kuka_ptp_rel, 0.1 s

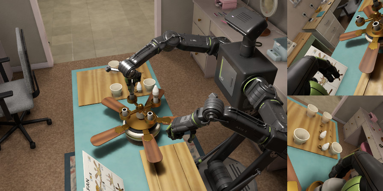R joints 108 1 -123 44 106 -114 145, 554 -152 274, 1 -1 -100, -39 -92 1, 30, tips 13 22 124, 24 66 125, 6 67 125, -10 43 55, -22 41 51. L joints 118 77 -92 102 107 -76 -6, 433 346 368, 0 -1 -100, -82 57 0, 49, tips 15 -15 124, 24 -78 125, 6 -79 126, -9 -40 66, -22 -39 60. Torso joints 460. Base. Camera 709 1088 1220, -14 -77 -63, -98 21 -4

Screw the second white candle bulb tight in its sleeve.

R: PTP_REL {A1 1.77, A2 2.29, A3 0.60, A4 6.67, A5 -2.37, A6 3.07, A7 -3.23}
R: GRIP(41.8)
R: SET_thumb({thumb_x 0.8, thumb_y -3.2, thumb_z 0.1})
R: SET_index({index_x 0.1, index_y 5.6, index_z -0.1})
R: SET_middle({middle_x 0.0, middle_y 5.2, middle_z 0.0})
R: SET_ring({ring_x 0.3, ring_y -0.4, ring_z 1.7})
R: SET_little({little_x -0.4, little_y -1.0, little_z 1.1})
L: PTP_REL {A1 0.04, A2 0.09, A3 0.03, A4 0.10, A5 0.01, A6 -0.04, A7 0.02}
L: GRIP(48.6)
